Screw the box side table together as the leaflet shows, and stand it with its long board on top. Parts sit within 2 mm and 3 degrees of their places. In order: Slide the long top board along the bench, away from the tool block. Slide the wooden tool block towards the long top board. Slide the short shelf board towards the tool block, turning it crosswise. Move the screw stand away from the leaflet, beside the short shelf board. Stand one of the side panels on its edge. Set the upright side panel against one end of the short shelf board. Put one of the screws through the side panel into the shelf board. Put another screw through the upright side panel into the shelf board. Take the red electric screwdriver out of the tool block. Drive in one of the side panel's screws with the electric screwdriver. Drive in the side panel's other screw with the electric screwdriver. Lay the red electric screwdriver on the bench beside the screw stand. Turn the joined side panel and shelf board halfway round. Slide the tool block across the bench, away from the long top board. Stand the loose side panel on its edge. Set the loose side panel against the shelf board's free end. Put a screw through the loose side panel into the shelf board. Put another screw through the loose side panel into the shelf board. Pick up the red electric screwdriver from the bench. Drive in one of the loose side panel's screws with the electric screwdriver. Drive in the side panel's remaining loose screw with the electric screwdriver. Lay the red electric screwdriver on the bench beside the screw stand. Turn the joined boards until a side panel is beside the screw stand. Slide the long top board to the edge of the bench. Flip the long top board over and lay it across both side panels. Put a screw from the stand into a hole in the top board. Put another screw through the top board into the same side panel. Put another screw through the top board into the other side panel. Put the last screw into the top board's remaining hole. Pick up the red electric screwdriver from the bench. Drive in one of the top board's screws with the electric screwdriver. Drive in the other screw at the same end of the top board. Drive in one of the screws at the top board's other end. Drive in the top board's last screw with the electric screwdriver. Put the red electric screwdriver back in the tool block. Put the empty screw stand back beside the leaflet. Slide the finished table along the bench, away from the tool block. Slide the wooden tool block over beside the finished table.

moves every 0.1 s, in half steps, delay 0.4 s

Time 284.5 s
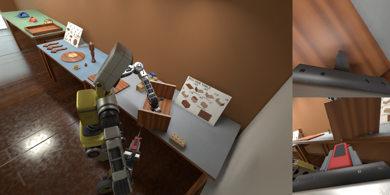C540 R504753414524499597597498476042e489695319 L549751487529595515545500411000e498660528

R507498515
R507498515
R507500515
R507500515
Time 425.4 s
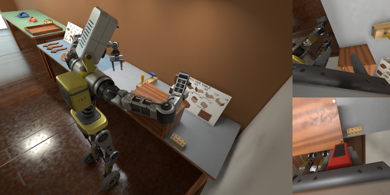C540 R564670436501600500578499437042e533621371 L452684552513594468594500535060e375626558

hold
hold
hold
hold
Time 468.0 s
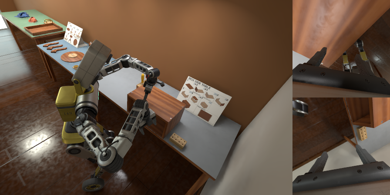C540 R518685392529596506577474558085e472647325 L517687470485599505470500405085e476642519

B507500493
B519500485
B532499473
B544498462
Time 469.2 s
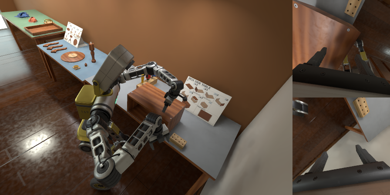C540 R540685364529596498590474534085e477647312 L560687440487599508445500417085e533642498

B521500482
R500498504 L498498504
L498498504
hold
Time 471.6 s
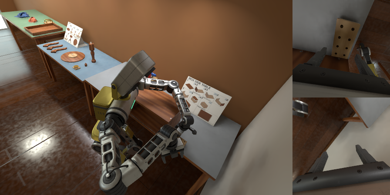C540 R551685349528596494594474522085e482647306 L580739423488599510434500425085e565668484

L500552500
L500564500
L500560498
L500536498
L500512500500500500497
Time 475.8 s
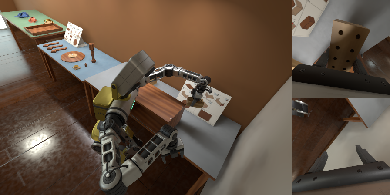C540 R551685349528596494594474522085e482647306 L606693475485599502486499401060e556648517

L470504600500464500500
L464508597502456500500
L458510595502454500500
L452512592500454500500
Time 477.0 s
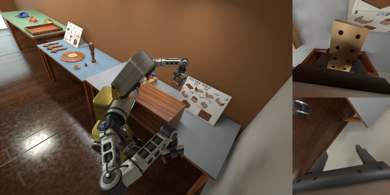C540 R551685349528596494594474522085e482647306 L585699538489599489569500428060e519661553

L498570546500488500500
L509580539502492498500
L517586534502492498500
L522590528500492500500
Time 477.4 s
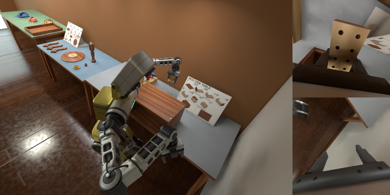C540 R551685349528596494594474522085e482647306 L579708553492599486587501450060e512665556

L524592526500492500500
L524592526502492498500e550504482
L518580522502494498500e548506482
L513562515e540508481
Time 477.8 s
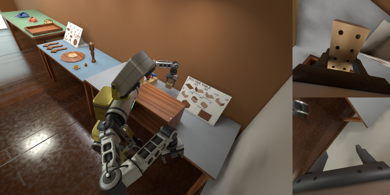C540 R551685349528596494594474522085e482647306 L581726561493599486590500457060e515665555

L507534509
hold
hold
hold
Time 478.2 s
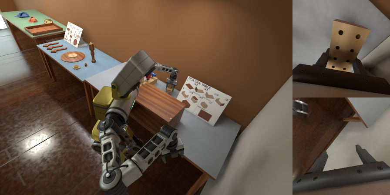C540 R551685349528596494594474522085e482647306 L585745566493599486592500461060e525667550

hold
hold
L498498498
hold
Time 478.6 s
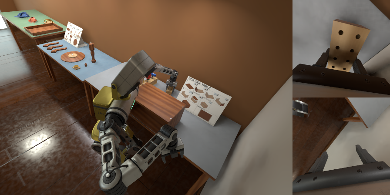C540 R551685349528596494594474522085e482647306 L585748567494599486592500461060e526667550

hold
hold
L500514502
L502530504
L502528502
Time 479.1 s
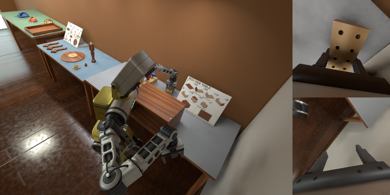C540 R551685349528596494594474522085e482647306 L585748567494599486592500461060e526667550

L502516500
hold
L500502500500498500520
hold
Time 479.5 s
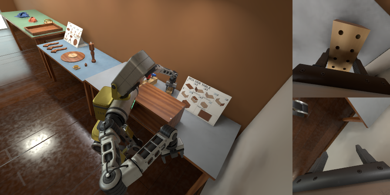C540 R551685349528596494594474522085e482647306 L585753567493599486592500461060e528669549

hold
hold
hold
hold
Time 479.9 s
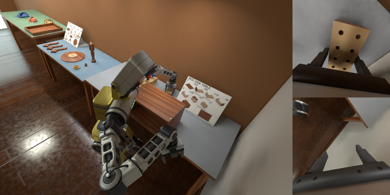C540 R551685349528596494594474522085e482647306 L585753567494599486592500462080e529669548

L500492500
L500482500
L500458500
L498434498
L491422487494502503500
L484420475487502509500
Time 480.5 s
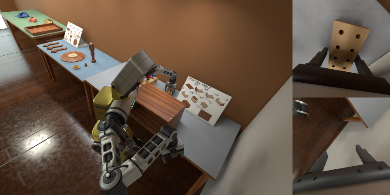C540 R551685349528596494594474522085e482647306 L586752567494599486592500462080e528669549

L476420456481504514500
L473420438475508514500
L480418430473514508500
L494418427476518498500
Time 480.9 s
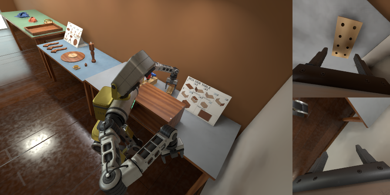C540 R551685349528596494594474522085e482647306 L584736565491598482592501461080e523665552

L510424425479524488500
L523430420480528478500
L533438416480532470500
L541448415483534462503
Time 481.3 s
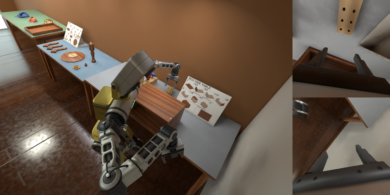C540 R551685349528596494594474522085e482647306 L580719551484593466588498452080e518664553

L549454412483536457500
L549460412486536453505
L547464414488538451500
L545466413490538451504
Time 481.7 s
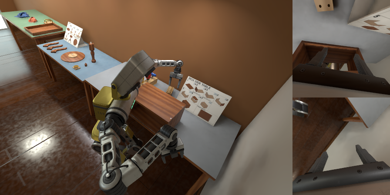C540 R551685349528596494594474522085e482647306 L586705533494590457572474435083e518663554

L541468413490538451500
L537470415492540451504
L531472416494540451500e511490493
L525474416494540451503e511488493
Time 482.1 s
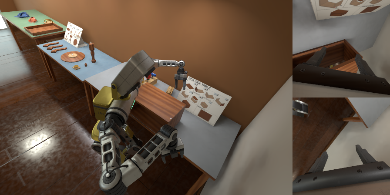C540 R551685349528596494594474522085e482647306 L596697514512585448537448423092e520662553

L517474415494540451500
L511476417494542453503
L505478418496542454500
L499482420496542454503
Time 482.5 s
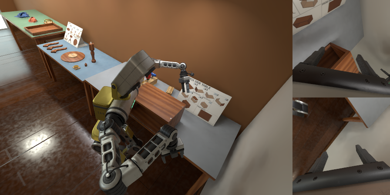C540 R551685349528596494594474522085e482647306 L603692498522576440498438421099e522661552

L491484419496544455500
L484488420498546456503
L478492424498546456500
L472496427498546456500
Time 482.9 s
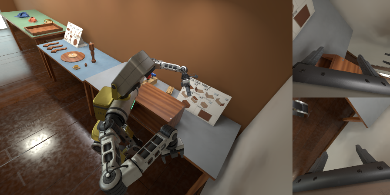C540 R551685349528596494594474522085e482647306 L604687480527565429453444431105e525660550

L467500431497546458500
L465504433499546458500
L459506436499548458500
L458510444499546462500e521502486
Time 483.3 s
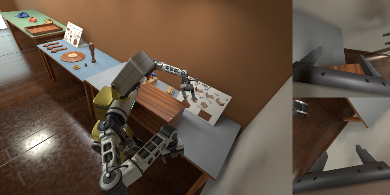C540 R551685349528596494594474522085e482647306 L600684461520555419415468458108e530660547

L473508466500530476500
hold
hold
hold
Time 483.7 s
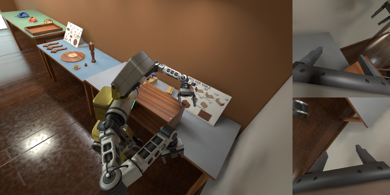C540 R551685349528596494594474522085e482647306 L591686448506550414400496491108e535662544

hold
hold
L502500502
hold
hold
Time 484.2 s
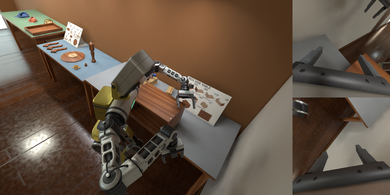C540 R551685349528596494594474522085e482647306 L590686446504550413400500496108e536661544

hold
B498500503
B495500510
B491500521
R500500502 L500500502 B487500532
B482499543
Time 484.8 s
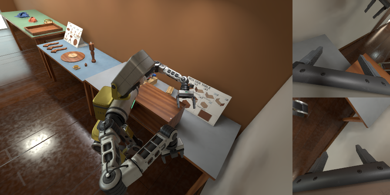C540 R551685349528596494594474522085e482647306 L590686446504550413400500495108e535661544

B478499552
R500498502 L498498502 B474498560
B472498567
B470498573
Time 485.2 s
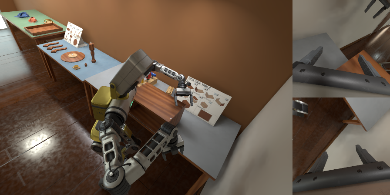C540 R553685356529596496592474529085e488647309 L585686456510550414401500488108e520661551

L498500500 B468498577
B467498579
B466498580
B467497579
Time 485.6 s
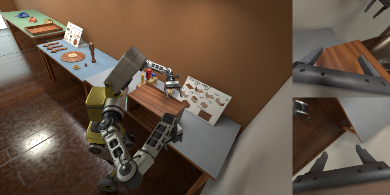C540 R554685375529596501585474546085e501646317 L567686480526550417405500470108e484661561

B468497576
B470498571
B473499566
B476499559
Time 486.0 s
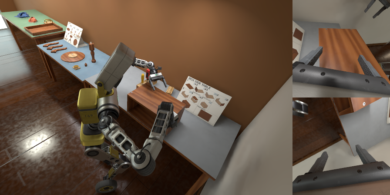C540 R551685400528596508572474564085e513646331 L539686504545550426414500448108e439662563

B479499551
L502500498 B483499541
R500500498 B487499530
B492500519
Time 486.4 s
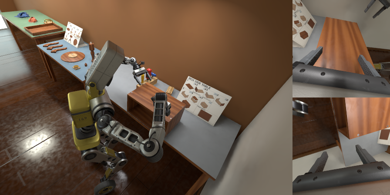C540 R544685420526596514557474578085e520646344 L510686519559550437427500432108e402662557

L504500498 B496500509
R502502498
R502502498
hold
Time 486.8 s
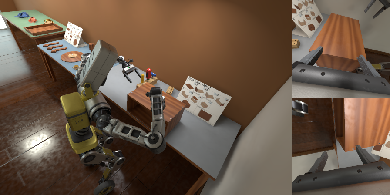C540 R539685429524596516548474583085e523646349 L494686524566550443435500424108e386662551

hold
L500544500
L500590500
L500612502500502500500
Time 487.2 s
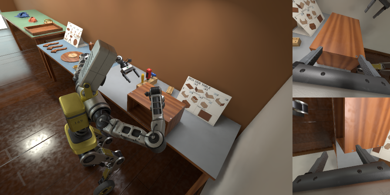C540 R538685430524596517547474584085e523647350 L493686525566550444436500423108e384661551

L500608502
L500608502
L500608502
L500608502500502500500e524534500
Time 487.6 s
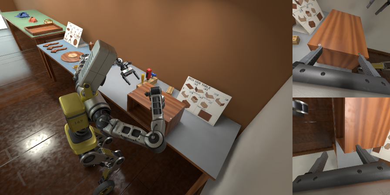C540 R538685430524596517547474584085e523647350 L493695525566550444436500423108e384664551

L498606500
L502600500
L504590496
L513564489
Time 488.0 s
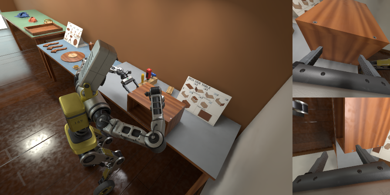C540 R538685430524596517547474584085e523647350 L493722525566550443435500424108e388674551

L522538482
L526520478
L526512478
L517506485
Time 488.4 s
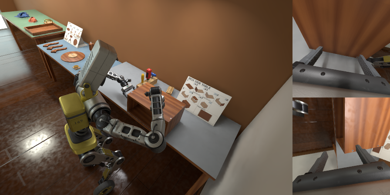C540 R538685430524596517547474584085e523647350 L493742525565550443434500425108e394683549

hold
hold
hold
L509500493
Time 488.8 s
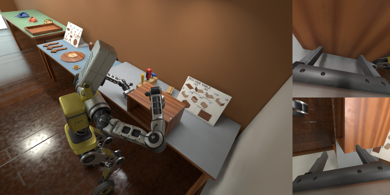C540 R538685430524596517547474584085e523647350 L498746521565550443434500425108e398685549

L521500484
L541498469
L560496453
R502502496 L567496443498502498500
L565498445
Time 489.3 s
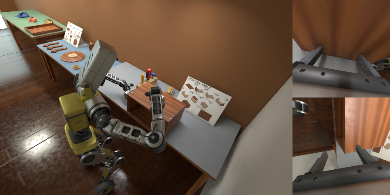C540 R538685430524596517547474584085e523647350 L499747520565550443434500425108e400686549

R500500500 L562498449
L562498451e563496485
L562496449e566498481
L562496449
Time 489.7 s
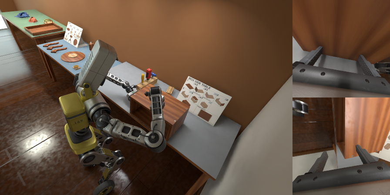C540 R538685430524596517547474584085e523647350 L509747513566550443434500424108e410688547

L563496447
L562498449
L563498447
L563498447
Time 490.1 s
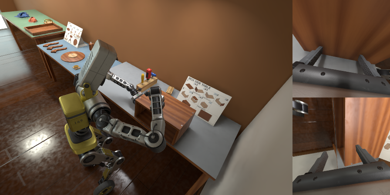C540 R538685430524596517547474584085e523647350 L521747504565550443434500425108e422688543

L563496447
L562496449
L562496449
L562496449
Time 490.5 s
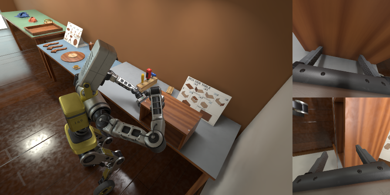C540 R538685430524596517547474584085e523647350 L531747497565550443434500425108e431689539

L558496449
L552496454
L541496461
L531498470
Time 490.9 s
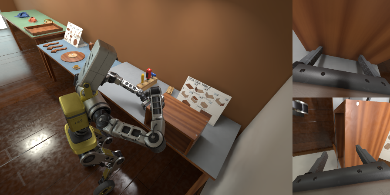C540 R538685430524596517547474584085e523647350 L544747487565550443434500425108e445691528

L520498480
hold
hold
L487492507500500500500
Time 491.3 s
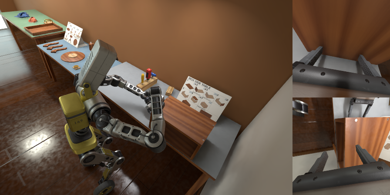C540 R538685430524596517547474584085e523647350 L552746481565550443434500425108e451691522

L466486527506504500500
L451490558526514502500
L444492572544526502496
L443494580554532502500e485416541
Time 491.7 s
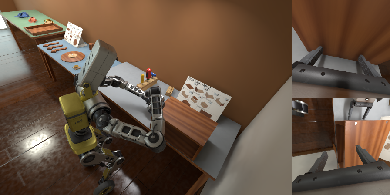C540 R538685430524596517547474584085e523647350 L554746479565550442434500425108e451691521

L443494582558534505500e487414531
L443492584558534505497e484418525
L443492584558534505494
L445492586558532505500
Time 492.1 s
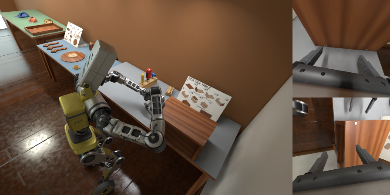C540 R538685430524596517547474584085e523647350 L543744491557563447425516436104e446678532

L445490586556532505497
L445488586556534505500e475450514
L447488586556534505497e468466517
L447488586558532505500e460482523
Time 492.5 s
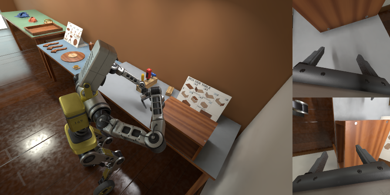C540 R538685430524596517547474584085e523647350 L531742509545583467412535468098e443662536

L449486586558532505500e454488524
L449484586556532503500e452500526
L451484586556534503500e446510528
L451484586558534503500e440514527
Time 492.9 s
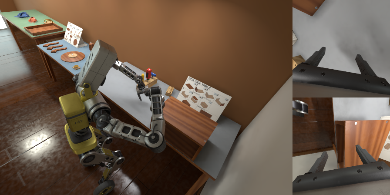C540 R538685430524596517547474584085e523647350 L520740528537593494408538506092e435654540

L451482588558532503500e438520525
L451480586558532503500e438518521
L455482581554530504500e438514517
L472488550534520503500e463510509
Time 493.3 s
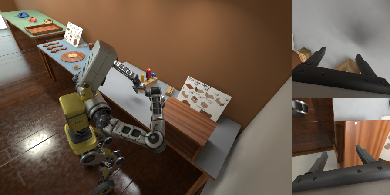C540 R538685430524596517547474584085e523647350 L509737547538590523413526542092e423655546

Le486502503
hold
hold
hold
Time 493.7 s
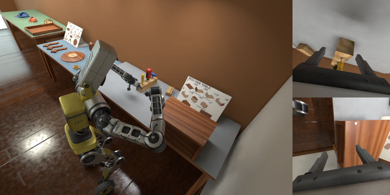C540 R538685430524596517547474584085e523647350 L499733564544576547425502566092e411658550

hold
L502500500
hold
hold
